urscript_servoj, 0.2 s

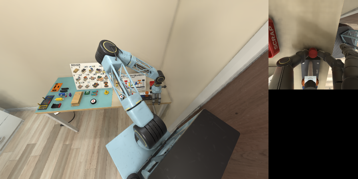R joints 0 61 -70 133 -103 -56 -88, 310 -379 824, -4 2 -100, -82 57 4, 25, tips 0 -26 175, 30 94 176, 0 22 177, -30 94 176. Torso joints 480. Base. Camera 0 155 1627, 50 -41 -77, -63 -78 0
servoj([0.0018, 1.0614, -1.2141, 2.3176, -1.8045, -0.9827, -1.5378])
rq_move(214)
set_thumb([0.000, -0.026, 0.175])
set_index([0.030, 0.094, 0.176])
set_middle([0.000, 0.022, 0.177])
set_ring([-0.030, 0.094, 0.176])
set_torso([0.480])
set_base([0.000, 0.000, 0.0000])

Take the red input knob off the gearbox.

servoj([0.0009, 1.0613, -1.2140, 2.3175, -1.8044, -0.9823, -1.5375])
rq_move(239)
set_thumb([0.000, -0.009, 0.169])
set_index([0.030, 0.095, 0.176])
set_middle([0.000, -0.004, 0.167])
set_ring([-0.030, 0.095, 0.176])
set_base([0.000, 0.000, 0.0001])
